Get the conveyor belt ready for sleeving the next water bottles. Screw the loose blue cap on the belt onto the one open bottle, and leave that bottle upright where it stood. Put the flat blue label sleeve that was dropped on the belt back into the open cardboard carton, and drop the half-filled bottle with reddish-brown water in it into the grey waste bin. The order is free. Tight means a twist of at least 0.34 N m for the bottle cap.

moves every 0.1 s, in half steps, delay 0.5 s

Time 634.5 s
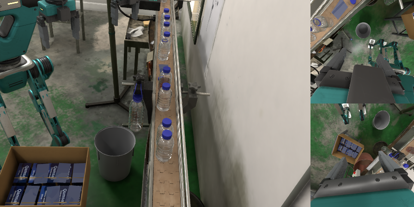C540 R436622456501600501573499569094e370578425 L481635530500600500428500431094e454590598

hold
L501500502
L507502502499496498500
L515504505496490498500
L525506510495486497500
L534510515495480497500
L541516517493476495500e502532511
L548520519493474495500e505542512
L553524518493470495500e507540508
L554528516493468495500e510546505
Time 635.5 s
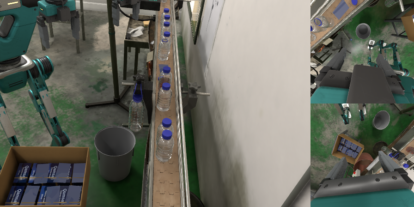C540 R436622456501600501573499569094e370578425 L483635531501600498430499428094e454591599

L554532514493470495500e511546501
L555536508495472494500e514544495
L554536504498472494500e519542489
L554532498499474493500e521534484
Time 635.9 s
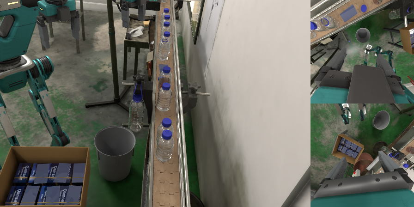C540 R436622456501600501573499569094e370578425 L493639535505600493446497416094e455600602

L551530495500476494500e521530479
L546526492502478493500
L540522489503482492500
Re500500500 L538514488503486492500e518512479
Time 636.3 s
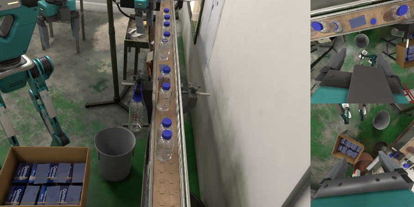C540 R436622456501600501573499569094e370578425 L505646538510599490467494406094e458610600

L533510489503488492500e517504483
L530504489503488492500e515502484
L522504492502492493500e511502488
L513502497503496495500e506500495
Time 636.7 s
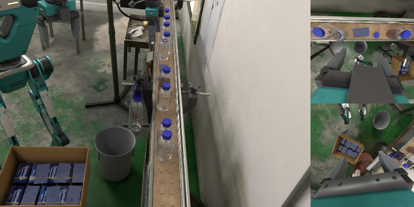C540 R436622456501600501573499569094e370578425 L515652536516599493482495402094e462615597

L506500498
hold
hold
hold
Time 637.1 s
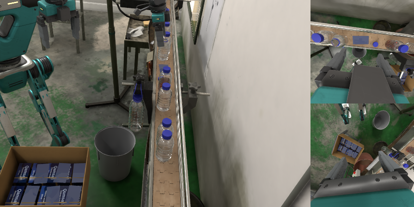C540 R436622456501600501573499569094e370578425 L523655534522597497493499400094e466617591

L504526502500500500460
L511552504500500500460
L515570505498498501460
L517578504497498500462
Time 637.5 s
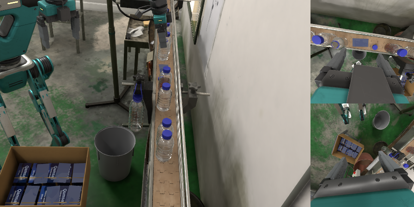C540 R436622456501600501573499569094e370578425 L524655533524597499494500400094e466617590

L517580504
L518578505
L514568504
L511556501
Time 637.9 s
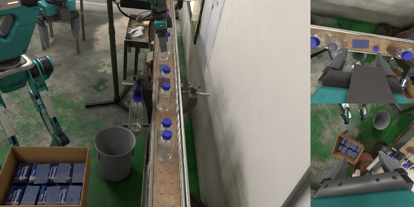C540 R436622456501600501573499569094e370578425 L526665534524597499494500400077e466618591

L510548499
L508540501
L506524500
hold
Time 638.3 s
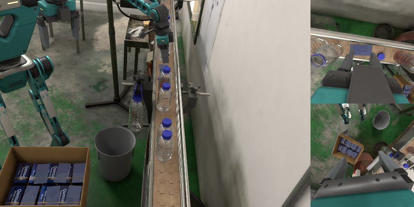C540 R436622456501600501573499569094e370578425 L530682535524597498495499400048e467621590

L500500500
hold
hold
L500500500
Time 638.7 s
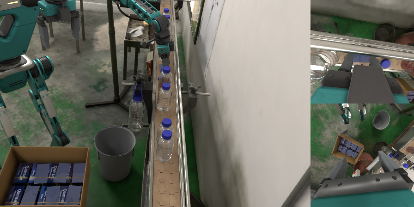C540 R436622456501600501573499569094e370578425 L532690535524597498494499400048e468624588

L500502500
L500504500
hold
hold
L500502500500500500495
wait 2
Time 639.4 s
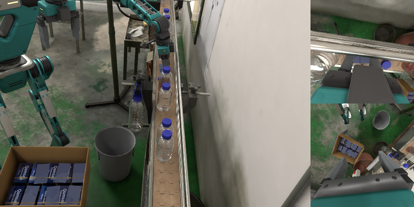C540 R436622456501600501573499569094e370578425 L532691535524597498494499400048e468624588

L500500500500500500495
hold
L500500500500500500495
hold
L500500500500500500495
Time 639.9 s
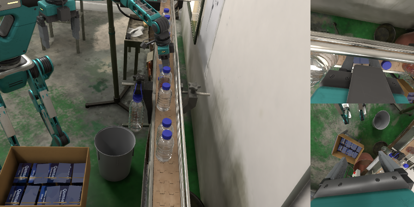C540 R436622456501600501573499569094e370578425 L532691535524597498494499400043e468624587

hold
L500500500500500500495
hold
L500500500500500500495
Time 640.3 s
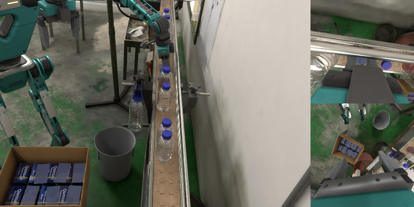C540 R436622456501600501573499569094e370578425 L532691535524597498495499400033e468624587

hold
L500500500500500500495
hold
L500500500500500500496
